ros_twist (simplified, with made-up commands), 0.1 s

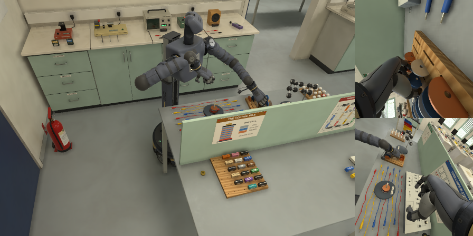R 359 -210 349, -6 9 -99, 84 54 0, 40, tips 15 9 116, 15 85 117, 7 43 74, -10 40 66, -22 39 60. L 635 257 38, 47 52 -72, -74 67 0, 35, tips 15 -12 124, 15 -81 125, 6 -44 74, -10 -40 66, -21 -39 59. Base. Camera 1008 -1283 1238, -45 56 -70, 76 65 3

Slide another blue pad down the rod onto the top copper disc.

right_twist: {linear: {x: 0.000, y: 0.000, z: 0.000}, angular: {x: 0.00, y: 0.00, z: 0.00}}
right_gripper: {position: 0.040}
right_thumb: {thumb_x: 0.000, thumb_y: 0.000, thumb_z: 0.000}
right_index: {index_x: 0.000, index_y: 0.000, index_z: 0.000}
right_middle: {middle_x: 0.000, middle_y: 0.000, middle_z: 0.000}
right_ring: {ring_x: 0.000, ring_y: 0.000, ring_z: 0.000}
right_little: {little_x: 0.000, little_y: 0.000, little_z: 0.000}
left_twist: {linear: {x: 0.000, y: -0.003, z: -0.009}, angular: {x: 0.00, y: 0.00, z: 0.00}}
left_gripper: {position: 0.029}
left_thumb: {thumb_x: 0.000, thumb_y: -0.014, thumb_z: 0.000}
left_index: {index_x: 0.000, index_y: 0.022, index_z: 0.000}
left_middle: {middle_x: 0.000, middle_y: 0.000, middle_z: 0.000}
left_ring: {ring_x: 0.000, ring_y: 0.000, ring_z: 0.000}
left_little: {little_x: 0.000, little_y: 0.000, little_z: 0.000}
cmd_vel: {linear: {x: 0.000, y: 0.000}, angular: {z: 0.00}}
